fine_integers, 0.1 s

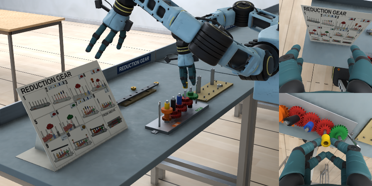R 455 -58 143, -17 -6 -98, 35 -94 0, 14, tips 19 -14 131, 19 16 131, -19 6 128, -19 -5 127. L 488 466 402, 47 6 -88, 13 -99 0, 112, tips 19 66 131, 19 -66 131, -19 -66 131, -19 66 131. Base. Camera -375 1531 733, 53 -78 -34, -83 -56 0
45466,-5818,14320,30495,5427,-2708,1383,1854,-1421,13077,1857,1582,13107,-1857,638,12760,-1857,-476,12748,48770,46574,40163,-30106,-2041,-7526,11170,1857,6609,13105,1857,-6611,13103,-1857,-6610,13103,-1857,6612,13102,0,0,0

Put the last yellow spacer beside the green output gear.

45463,-5782,14070,30535,5436,-2642,7,1849,5,12525,1957,-901,11911,-1857,-640,12172,-1857,726,12128,48749,46565,40174,-30107,-2040,-7541,11170,1857,6609,13105,1857,-6611,13103,-1857,-6610,13103,-1857,6612,13102,8,0,3
